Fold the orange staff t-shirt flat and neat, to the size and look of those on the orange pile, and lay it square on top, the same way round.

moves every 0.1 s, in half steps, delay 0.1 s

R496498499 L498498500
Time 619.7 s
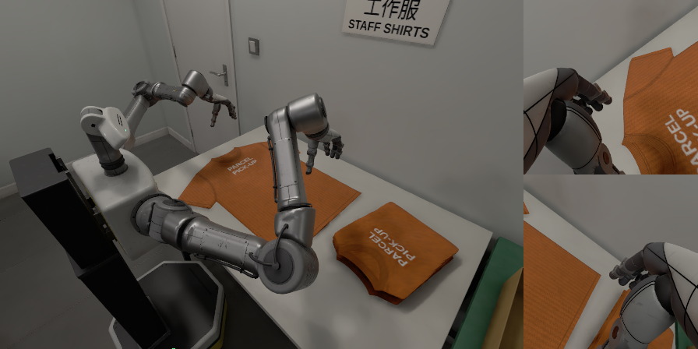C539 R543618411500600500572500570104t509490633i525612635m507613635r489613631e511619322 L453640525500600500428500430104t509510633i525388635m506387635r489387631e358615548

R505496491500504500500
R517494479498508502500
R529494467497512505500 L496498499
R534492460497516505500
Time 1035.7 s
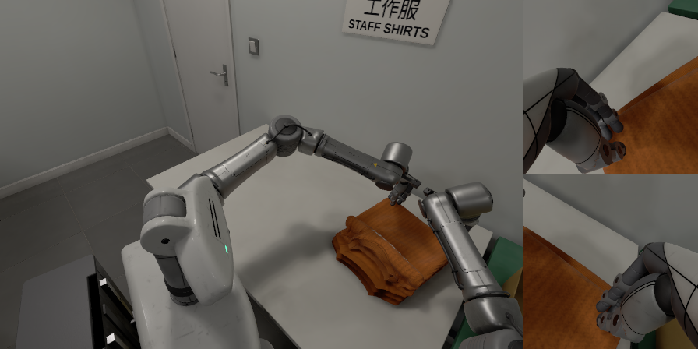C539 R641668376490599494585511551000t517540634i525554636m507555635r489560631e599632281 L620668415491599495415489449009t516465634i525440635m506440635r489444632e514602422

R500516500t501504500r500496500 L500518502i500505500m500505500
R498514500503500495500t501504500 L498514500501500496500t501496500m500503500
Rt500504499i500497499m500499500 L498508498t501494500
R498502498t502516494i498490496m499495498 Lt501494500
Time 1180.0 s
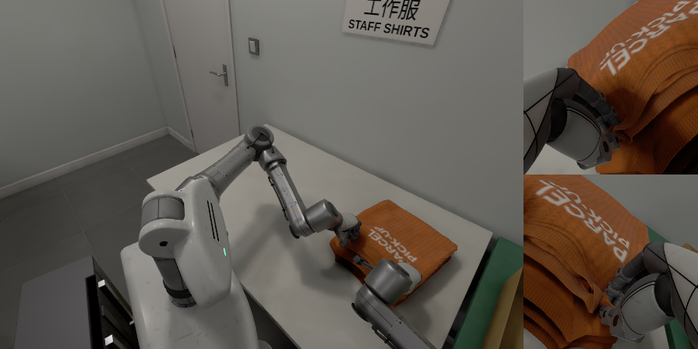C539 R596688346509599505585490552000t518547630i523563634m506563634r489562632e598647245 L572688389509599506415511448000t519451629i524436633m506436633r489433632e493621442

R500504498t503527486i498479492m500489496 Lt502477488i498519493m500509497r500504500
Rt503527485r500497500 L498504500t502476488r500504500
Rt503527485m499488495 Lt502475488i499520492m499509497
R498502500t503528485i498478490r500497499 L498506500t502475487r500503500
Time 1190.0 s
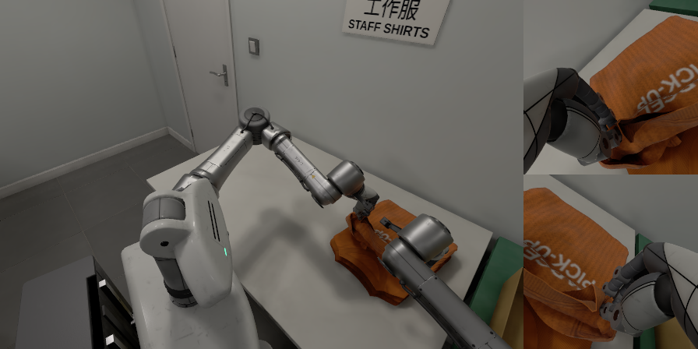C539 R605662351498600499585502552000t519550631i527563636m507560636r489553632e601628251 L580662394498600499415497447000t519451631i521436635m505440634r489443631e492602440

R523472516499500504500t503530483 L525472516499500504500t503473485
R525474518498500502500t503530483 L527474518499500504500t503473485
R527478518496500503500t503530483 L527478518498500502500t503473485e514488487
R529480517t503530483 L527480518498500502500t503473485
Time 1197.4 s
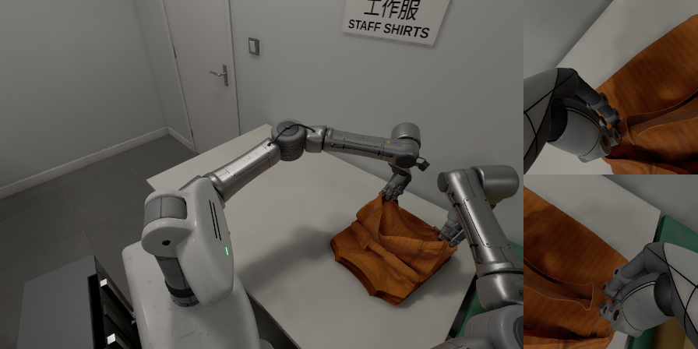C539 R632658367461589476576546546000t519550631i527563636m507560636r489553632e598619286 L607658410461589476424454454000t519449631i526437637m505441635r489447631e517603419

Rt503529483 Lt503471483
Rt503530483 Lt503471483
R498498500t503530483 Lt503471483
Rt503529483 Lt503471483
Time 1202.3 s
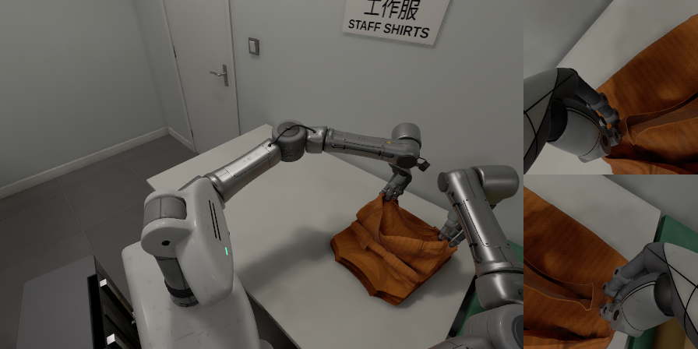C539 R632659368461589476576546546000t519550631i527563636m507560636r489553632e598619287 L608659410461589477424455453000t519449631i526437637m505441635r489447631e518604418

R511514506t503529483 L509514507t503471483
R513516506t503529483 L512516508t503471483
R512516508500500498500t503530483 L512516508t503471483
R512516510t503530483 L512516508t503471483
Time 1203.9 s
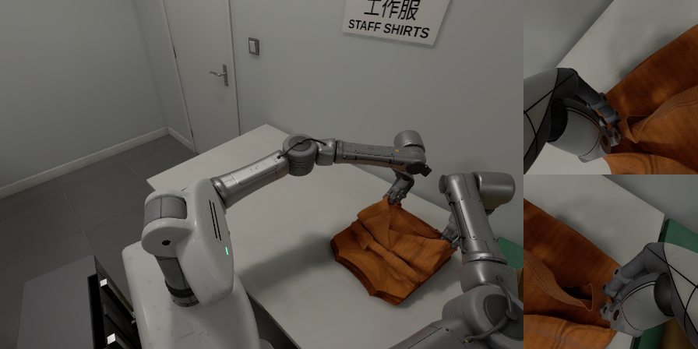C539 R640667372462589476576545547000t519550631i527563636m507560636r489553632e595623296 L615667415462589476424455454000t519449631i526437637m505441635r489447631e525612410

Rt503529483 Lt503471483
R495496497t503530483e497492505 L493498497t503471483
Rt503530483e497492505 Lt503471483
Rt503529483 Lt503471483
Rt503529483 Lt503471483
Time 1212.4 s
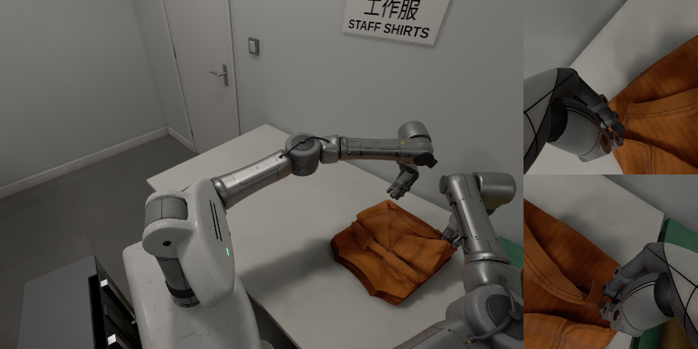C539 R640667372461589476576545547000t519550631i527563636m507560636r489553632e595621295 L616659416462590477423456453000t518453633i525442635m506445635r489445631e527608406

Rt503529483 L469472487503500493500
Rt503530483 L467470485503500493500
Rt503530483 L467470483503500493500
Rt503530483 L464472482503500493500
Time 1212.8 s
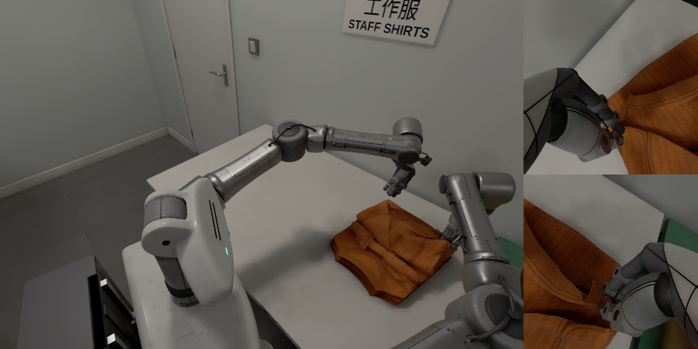C539 R640667372461589476576545547000t519550631i527563636m507560636r489553632e595621295 L610654413467592480421461452000t518453633i525442635m506445635r489445631e518603418

Rt503529483 L462476480503500493500
Rt503529483 L460478478503500493500e466480528
Rt503530483 L457484477505500493500
Rt503530483 L457490475505500493500
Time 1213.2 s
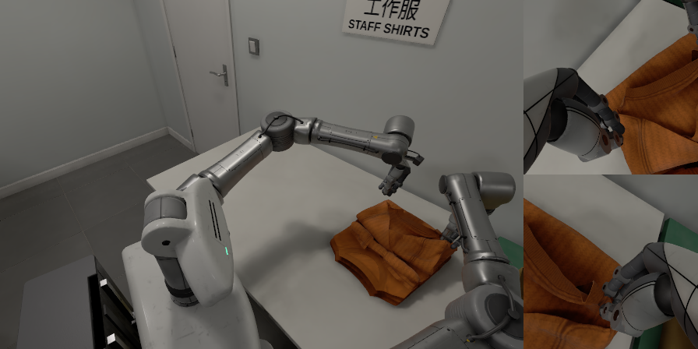C539 R640667372461589476576545547000t519550631i527563636m507560636r489553632e595621295 L603649409472594483419467451000t518453633i525442635m506445635r489445631e510599425

Rt503530483 L459494473503500493500
Rt503529483 L458498471503500493500
Rt503529483 L458500471503500493500
Rt503530483 L456502471503500493500
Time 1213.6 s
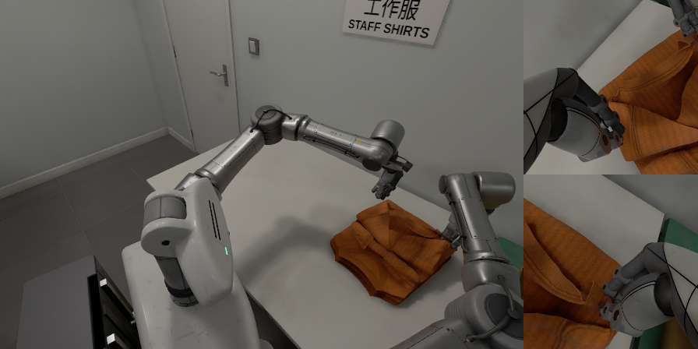C539 R640667372461589476576545547000t519550631i527563636m507560636r489553632e595621295 L595649404477596486418473450000t518453633i525442635m506445635r489445631e502596431

Rt503530483 L456504471503500493500
Rt503530483 L458506471503500495500e480494512
Rt503529483 L460508470503500495500
Rt503529483 L462512470503500495500
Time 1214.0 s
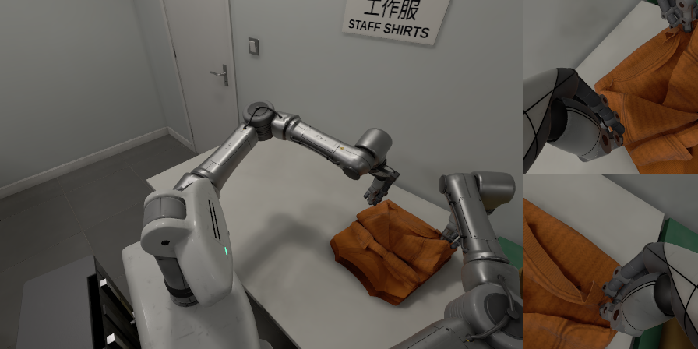C539 R640667372461589476576545546000t519550631i527563636m507560636r489553632e595621295 L587650398482598489417479449000t518453633i525442635m506445635r489445631e496595435

Rt503530483 L463514472503500495500
Rt503530483 L465516474503500495500
Rt503530483 L467516475503500495500
Rt503529483 L470516477501500496500
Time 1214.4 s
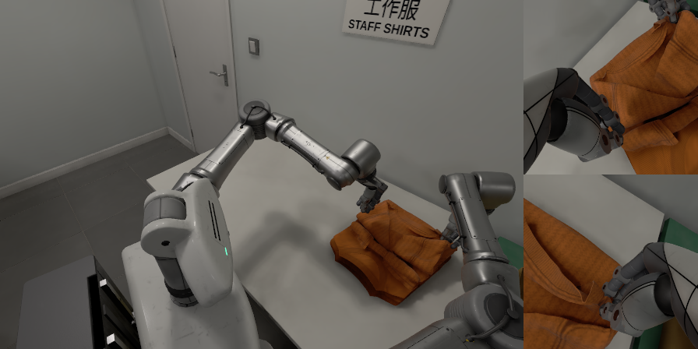C539 R640667372461589476576545547000t519550631i527563636m507560636r489553632e595621295 L580653393486599491416483448000t518453633i525442635m506445635r489445631e493595437

Rt503529483 L472516478502500498500
Rt503530483 L476516480502500498500
Rt503530483 L485510486
Rt503530483 L493504493
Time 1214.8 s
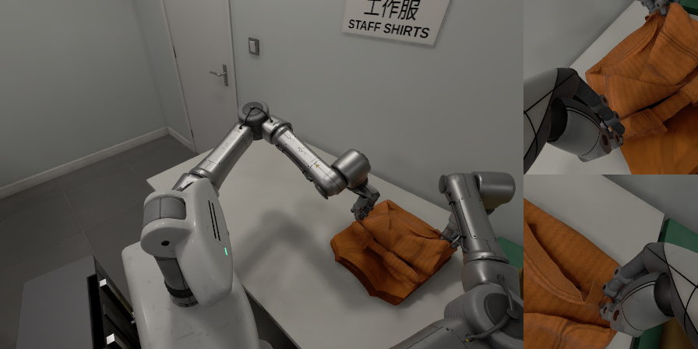C539 R640667372462589476576545546000t519550631i527563636m507560636r489553632e595621295 L575657388488599493416486448000t518453633i525442635m506445635r489445631e491596438

Rt503529483
Rt503529483
Rt503530483
Rt503530483 L498498498
Rt503530483
Rt503529483 L500498500
Rt503529483
Rt503530483 L500500498
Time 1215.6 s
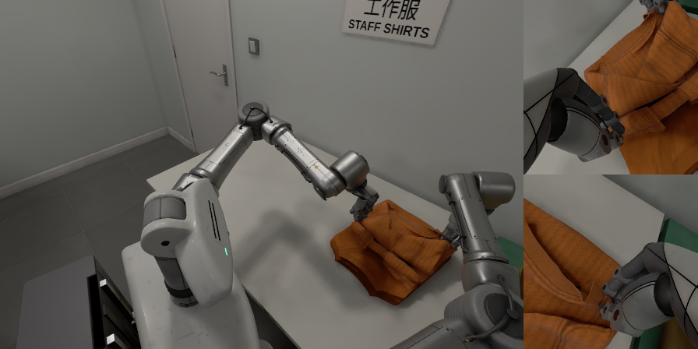C539 R640667372462589476576545547000t519550631i527563636m507560636r489553632e595621295 L575657388488599493416486448000t518453633i525442635m506445635r489445631e491597439

Rt503530483
Rt503530483
Rt503529483
Rt503529483
Rt503530483
Rt503530483
Rt503530483
Rt503529483
Rt503529483
Rt503530483
Rt503530483
Rt503530483
Rt503529483
Rt503529483
Rt503530483
Rt503530483
Rt503530483
Rt503529483
Rt503529483 L498502498502500498500
Rt503530483 L498510500503500495500
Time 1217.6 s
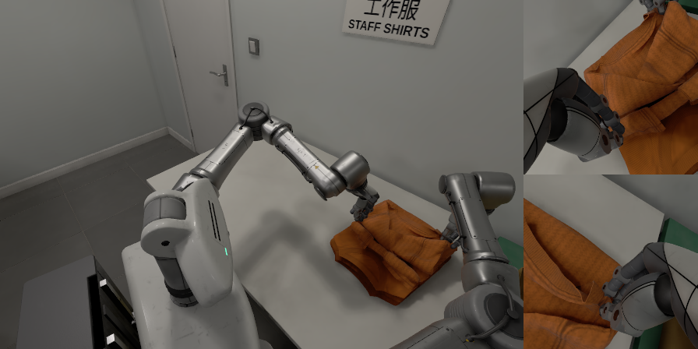C539 R640667372462589476576545546000t519550631i527563636m507560636r489553632e595621295 L575657388488599493416486448000t518453633i525442635m506445635r489445631e492597438

Rt503530483 L498518500503500493500
Rt503530483 L498524500505500493500
Rt503529483 L496528501505500491500e501518506
Rt503529483 L496530501507500491500
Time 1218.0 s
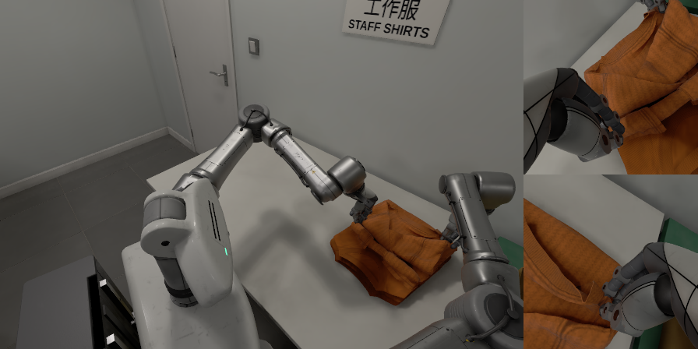C539 R640667372462589476576545546000t519550631i527563636m507560636r489553632e595621295 L575661389492600495415491448000t518453633i525442635m506445635r489445631e492599439

Rt503530483 L496530501506502489500
Rt503530483 L498534500506502489500
Rt503530483 L498534502506500489500
Rt503529483 L498532500506500489500
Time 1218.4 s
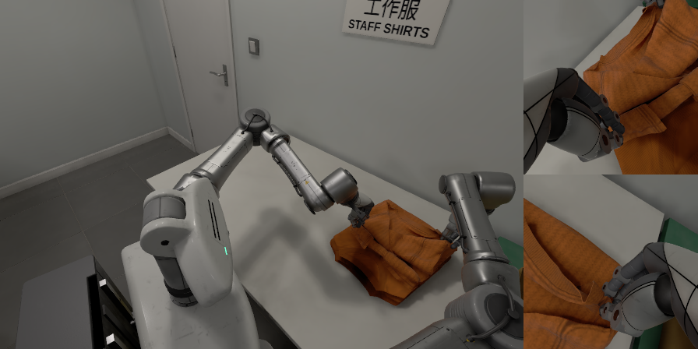C539 R640667372462589476576545546000t519550631i527563636m507560636r489553632e595621295 L575668389499600500414499448000t518453633i525442635m506445635r489445631e492604441

Rt503529483 L498530500507500491500
Rt503530483 L496528501505500491500
Rt503530483 L498524500505500491500
Rt503530483 L498520500505500493500
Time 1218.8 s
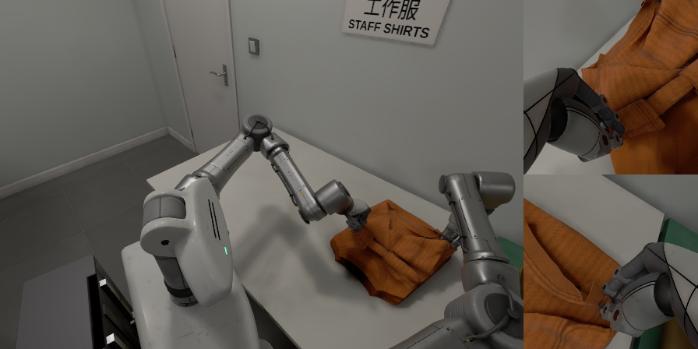C539 R640667372462589476576545547000t519550631i527563636m507560636r489553632e595621295 L576674390506600504415507448000t518453633i525442635m506445635r489445631e492610442

Rt503529483 L498512498
Rt503529483 L498504498
Rt503530483
Rt503530483
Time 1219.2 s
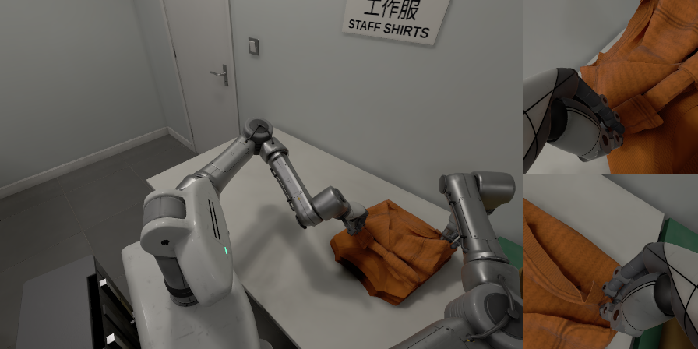C539 R640667372462589476576545546000t519550631i527563636m507560636r489553632e595621295 L576677390509599506415511449000t518453633i525442635m506445635r489445631e492613442

Rt503530483
Rt503529483
Rt503529483
Rt503530483 L500504500
Rt503530483 L502508500
Rt503530483 L502512502498500502500e502502500
Rt503529483 L505512503
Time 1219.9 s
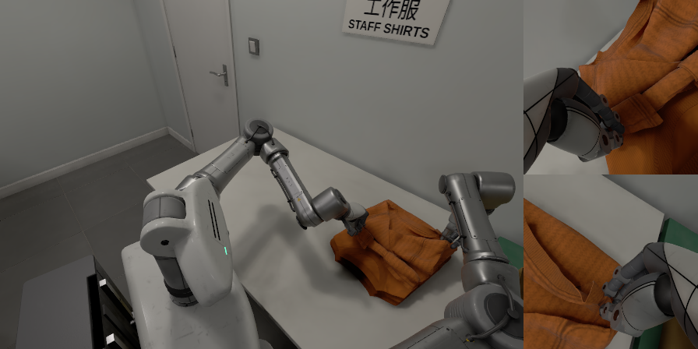C539 R640667372462589476576545546000t519550631i527563636m507560636r489553632e595621295 L576679390509599506415511449000t518453633i525442635m506445635r489445631e493614442

Rt503529483 L507510505498498502500
Rt503530483 L507510503498498502500
Rt503530483 L507508503498500502500
Rt503530483 L509506505498500502500
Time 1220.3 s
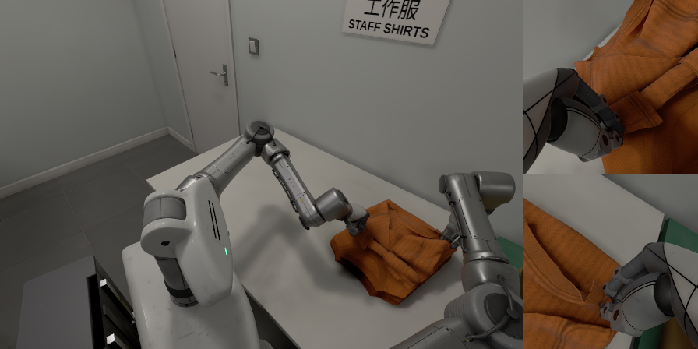C539 R640667372462589476576545547000t519550631i527563636m507560636r489553632e595621295 L577681391507600504415508448000t518453633i525442635m506445635r489445631e493614442

Rt503529483 L509504507t502489496i498508497m500503498r500504500
Rt503529483 L509502507t505475488i497515493m500507496
Rt503530483 L509502505t508464480i495522489m499510494
Rt503530483 L509500505t505465480
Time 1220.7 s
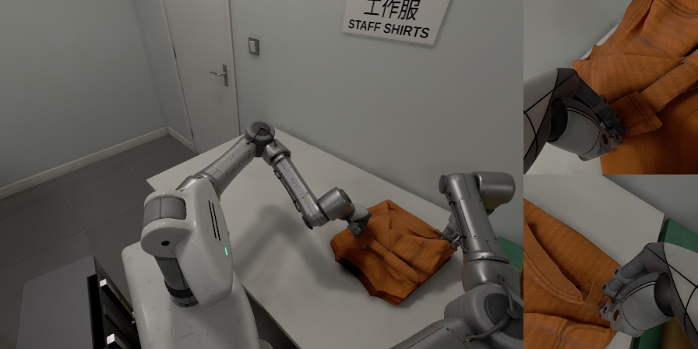C539 R640667372462589476576545547000t519550631i527563636m507560636r489553632e595621295 L580682393506600504415507448000t519450632i526443635m506446634r489448632e494615441

Rt503530483 L509500503t504468481
Rt503529483 L507500503t503470482m501503499
Rt503529483 Lt503471482m501501500
Rt503530483 Lt503471482
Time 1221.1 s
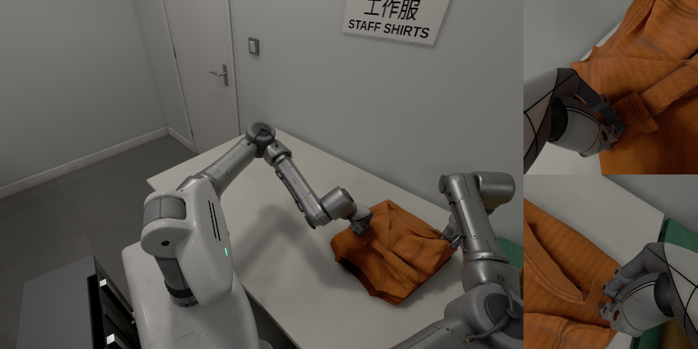C539 R640667372462589476576545546000t519550631i527563636m507560636r489553632e595621295 L581683394506600504415507448000t519445631i527441636m506454630r489449631e494616441

Rt503530483 Lt503471482
Rt503530483 Lt503471482
Rt503529483 Lt503471482
Rt503529483 Lt503471482
Rt503530483 Lt503471482
Rt503530483 Lt503471482
Rt503530483 Lt503471482
Rt503529483 Lt503471482
Rt503529483 Lt503471482
Rt503530483 Lt503471482
Rt503530483 Lt503471482
Rt503530483 Lt503471482
Rt503529483 Lt503471482
Rt503529483 Lt503471482
Rt503530483 L500500500t503471482
Rt503530483 L500504500t503471482
Rt503530483 L500506500498500502500t503471482
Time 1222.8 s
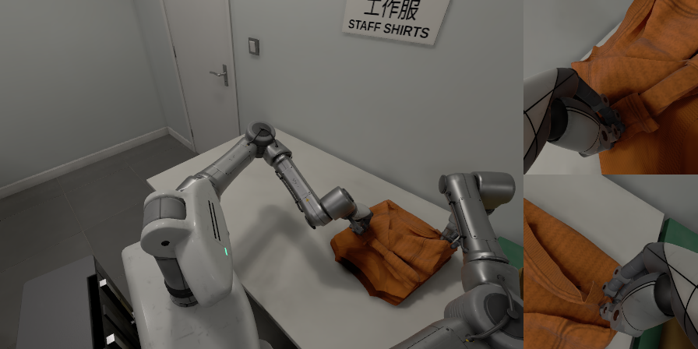C539 R640667372462589476576545547000t519550631i527563636m507560636r489553632e595621295 L582683394506600504415507448000t520445631i527441636m506454630r489449631e494616441

Rt503529483 L500508498t503471482
Rt503529483 L500508498t503471482
Rt503530483 L500510500t503471482
Rt503530483 L500510500498500502500t503471482
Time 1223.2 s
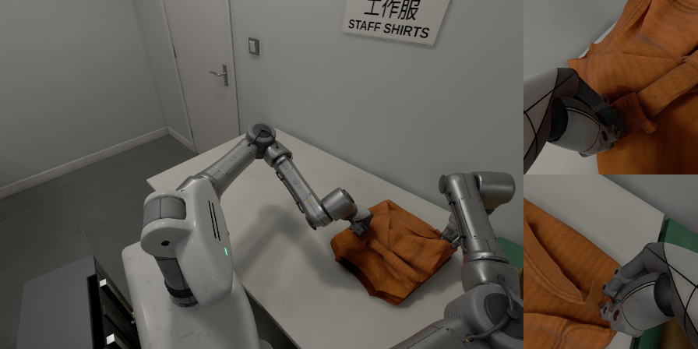C539 R640667372462589476576545546000t519550631i527563636m507560636r489553632e595621295 L582685394505600503415506448000t520445631i527441636m506454630r489449631e495617441

Rt503530483 L500508500t503471482
Rt503529483 L500506500t503471482
Rt503529483 L500506500t503471482
Rt503530483 L498504498500500502500t503471482
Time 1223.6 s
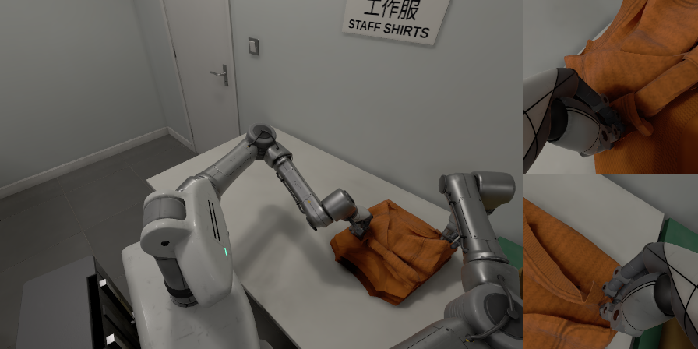C539 R640667372462589476576545547000t519550631i527563636m507560636r489553632e595621295 L582687394504600502415504448000t520445631i527441636m506454630r489449631e495618441

Rt503530483 L498502498t503471482
Rt503530483 Lt503471482
Rt503529483 Lt503471482
Rt503529483 Lt503471482
Rt503530483 L498500498t503471482
Rt503530483 L495500497t503471482
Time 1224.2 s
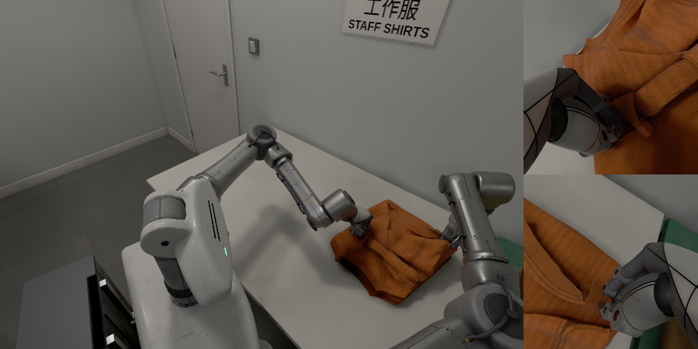C539 R640667372462589476576545547000t519550631i527563636m507560636r489553632e595621295 L582687394503600502415504448000t520445631i527441636m506454630r489449631e495618441

Rt503530483 L493500497t503471482
Rt503529483 L491500497t503471482
Rt503529483 L491500495t503471482
Rt503530483 L491500493t503471482
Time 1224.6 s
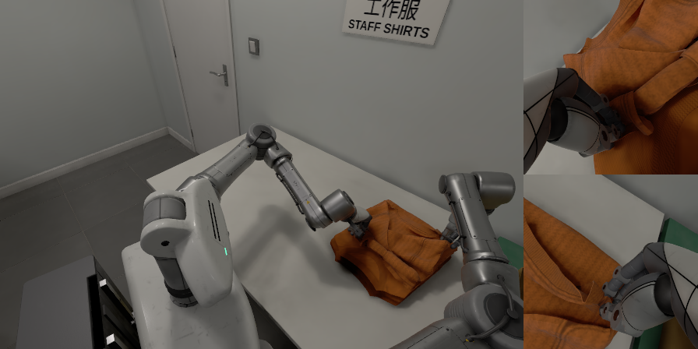C539 R640667372462589476576545547000t519550631i527563636m507560636r489553632e595621295 L581687393503600502415504448000t520445631i527441636m506454630r489449631e495618441

Rt503530483 L491500493t503471482
Rt503530483 L491500493t503471482e498498502
Rt503529483 L489500494t503471482e498496502
Rt503529483 L491500493498500500500t503471482
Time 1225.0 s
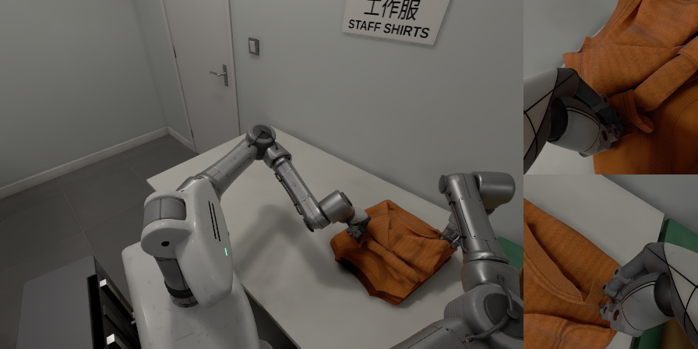C539 R640667372462589476576545547000t519550631i527563636m507560636r489553632e595622295 L579687392503600502415504448000t520445631i527440636m506454630r489449631e495618441

Rt503530483 L491500493t503471482
Rt503530483 L491502495t503471482
Rt503530483 L493500495t503471482
Rt503529483 L493500495t503471482
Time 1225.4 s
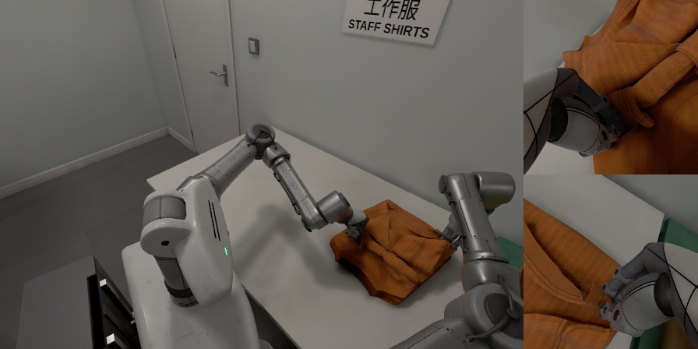C539 R640667372462589476576545546000t519550631i527563636m507560636r489553632e595621295 L578687392503600501415503448000t520445631i527440636m506454630r489449632e494618442

Rt503529483 Lt503471482
Rt503530483 Lt503471482
Rt503530483 Lt503471482
Rt503530483 Lt503471482
Rt503529483 Lt503471482
Rt503529483 Lt503471482
Rt503530483 Lt503471482
Rt503530483 Lt503471482
Rt503530483 Lt503471482
Rt503529483 Lt503471482
Rt503529483 Lt503471482
Rt503530483 Lt503471482
Rt503530483 Lt503471482
Rt503530483 Lt503471482
Rt503529483 Lt503471482
Rt503529483 Lt503471482
Rt503530483 Lt503471482
Rt503530483 Lt503471482
Rt503530483 Lt503471482
Rt503529483 Lt503471482
Rt503529483 Lt503471482
Rt503530483 Lt503471482
Rt503530483 Lt503471482
Rt503530483 Lt503471482
Rt503529483 Lt503471482
Rt503529483 Lt503471482
Rt503530483 Lt503471482
Rt503530483 Lt503471482
Rt503530483 Lt503471482
Rt503529483 Lt503471482
Rt503529483 Lt503471482
Rt503530483 Lt503471482
Rt503530483 Lt503471482
Rt503530483 Lt503471482
Rt503529483 Lt503471482
Rt503529483 Lt503471482
Rt503530483 Lt503471482
Rt503530483 Lt503471482
Rt503530483 Lt503471482
Rt503529483 Lt503471482
Rt503529483 Lt503471482
Rt503530483 Lt503471482
Rt503530483 Lt503471482
Rt503530483 Lt503471482
Rt503529483 Lt503471482
Rt503529483 Lt503471482
Rt503530483 Lt503471482
Rt503530483 L495498497t503471482
Rt503530483 L493498495t503471482
Rt503529483 L491500495t503471482
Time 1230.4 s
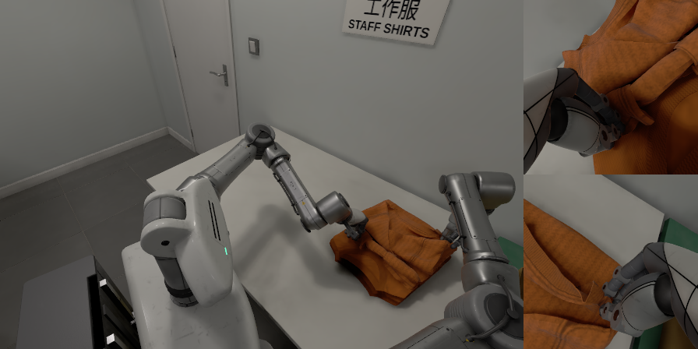C539 R640667372462589476576545546000t519550631i527563636m507560636r489553632e595621295 L577687391503600501415503448000t520445631i527440636m506454630r489448632e494618442

Rt503529483 L491500495t503471482
Rt503530483 L491500493t503471482
Rt503530483 L489500494t503471482
Rt503530483 L489500494t503472482i493525488
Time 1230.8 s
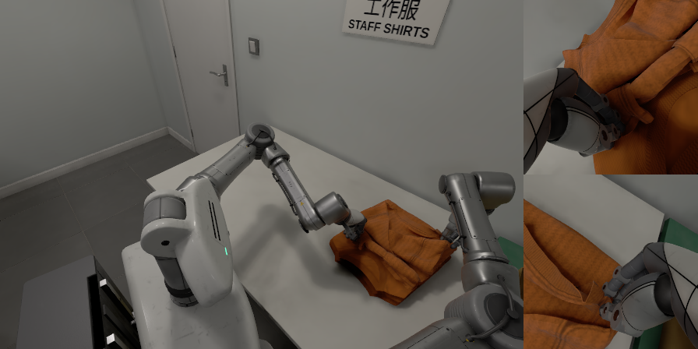C539 R640667372462589476576545546000t519550631i527563636m507560636r489553632e595621295 L576687390503600501415503448000t520445631i527440636m506454630r489448632e494618442

Rt503529483 L489500494t503472482
Rt503529483 L489500494t503472482
Rt503530483 L489500494t503472482
Rt503530483 L489500494t503472483
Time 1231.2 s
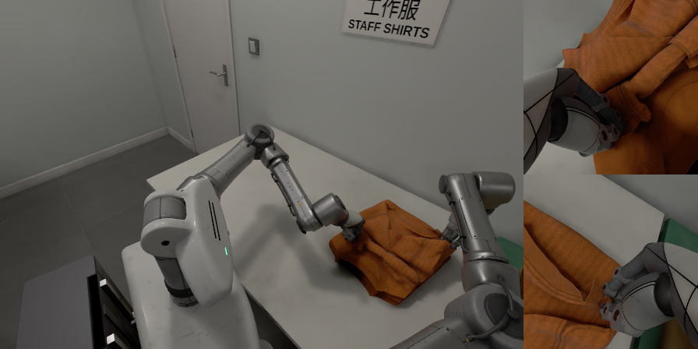C539 R640667372462589476576545546000t519550631i527563636m507560636r489553632e595621295 L574687389503600501415503448000t520445631i527440636m506454630r489447632e493618442

Rt503530483 L489500494502500502500t503472483
Rt503529483 L489500494t503472483
Rt503529483 L491500493t503472482
Rt503530483 L491500495t503471482
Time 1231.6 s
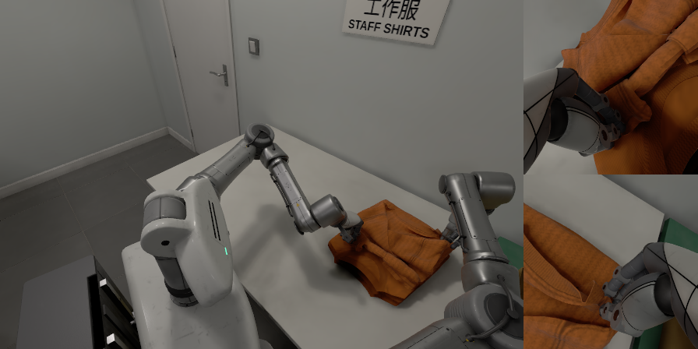C539 R640667372462589476576545546000t519550631i527563636m507560636r489553632e595621295 L572687388503600502415504448000t520444631i527440636m506453630r489447632e493618442

Rt503530483 L491500495t503471482
Rt503530483 Lt503471482
Rt503529483 L495498497t503472482
Rt503529483 Lt503472482
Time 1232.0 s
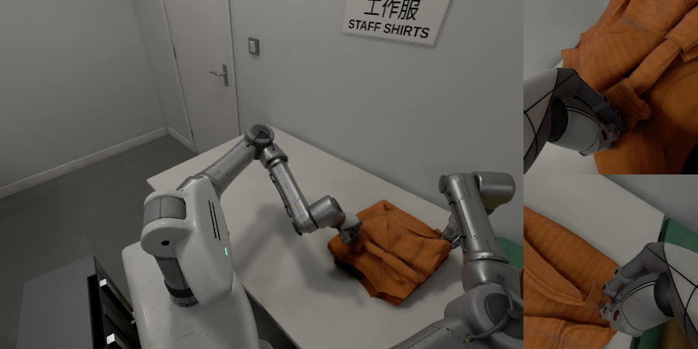C539 R640667372462589476576545546000t519550631i527563636m507560636r489553632e595621295 L571687388503600502415504448000t520444631i527440636m506453630r489447632e493619442

Rt503530483 Lt503472482
Rt503530483 L498500498t503472482
Rt503530483 Lt503472482
Rt503529483 Lt503472482
Rt503529483 Lt503472482
Rt503530483 Lt503472482
Rt503530483 Lt503472482
Rt503530483 Lt503472482
Rt503529483 Lt503472482
Rt503529483 Lt503472482
Rt503530483 Lt503472482
Rt503530483 Lt503472482
Rt503530483 Lt503472482
Rt503529483 Lt503472482
Rt503529483 Lt503472482
Rt503530483 Lt503472482
Rt503530483 Lt503472482
Rt503530483 Lt503472482
Rt503529483 Lt503472482
Rt503529483 Lt503472482
Rt503530483 Lt503472482
Rt503530483 Lt503472482
Rt503530483 Lt503472482
Rt503529483 Lt503472482
Rt503529483 Lt503472482
Rt503530483 Lt503472482
Rt503530483 Lt503472482
Rt503530483 Lt503472482
Rt503529483 L498496498t503472482
Rt503529483 L498492498500500498500t503472482
Rt503530483 L498488500t503472482
